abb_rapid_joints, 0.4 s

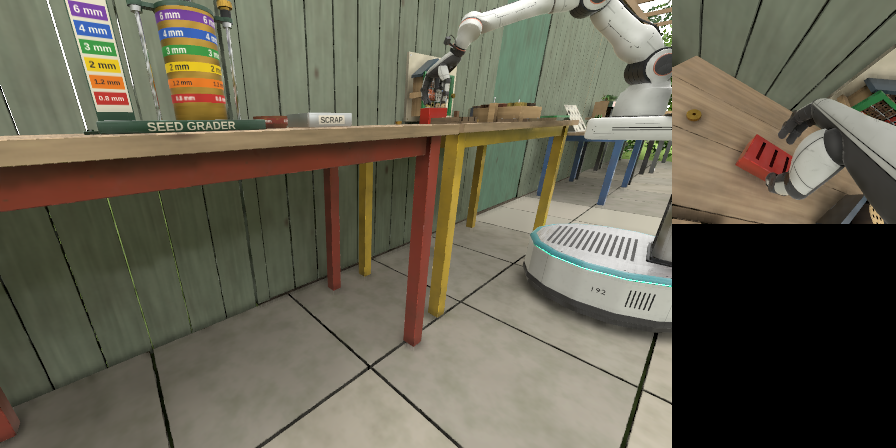R joints -38 41 62 -52 65 48, 727 404 906, 0 0 -100, 97 -22 0, 71, tips 21 20 176, 34 113 178, 9 113 178, -14 57 94, -30 56 85. Torso joints 399. Base. Camera -13 1714 807, 70 -63 -33, -68 -74 -2
MoveAbsJ [-37.7,41.5,62.3,-51.9,65.2,47.5], vmax, fine, tool0;
g_MoveTo 70.9;
Set_thumb [21.5,20.4,176.4];
Set_index [33.7,112.5,177.9];
Set_middle [9.1,112.6,178.2];
Set_ring [-14.2,57.0,93.7];
Set_little [-30.5,55.7,84.8];
Set_torso [399.3];
Set_base [0.0,0.0,0.0];

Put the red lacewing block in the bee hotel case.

MoveAbsJ [-37.7,42.3,63.9,-52.1,62.7,50.1], vmax, fine, tool0;
g_MoveTo 71.0;
Set_thumb [21.3,20.5,176.8];
Set_index [33.6,112.3,178.2];
Set_middle [9.1,112.8,178.2];
Set_ring [-14.4,57.6,93.2];
Set_little [-30.0,55.7,84.2];
Set_base [0.1,0.2,0.0];
